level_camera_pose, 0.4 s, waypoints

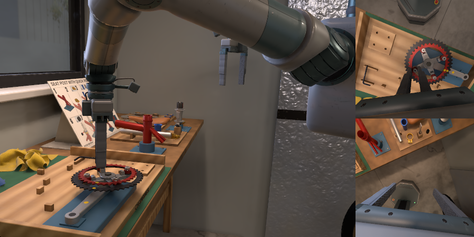R 225 71 1250, 0 100 0, 68 0 73, 128. L -190 261 761, 0 100 0, 32 0 -95, 20. Camera 1158, 1 18 98, 100 -4 0
R556518563500600500568500573128 L452565440500600500532500405020

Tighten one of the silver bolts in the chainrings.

R556518562 L453565440499600500597501476020
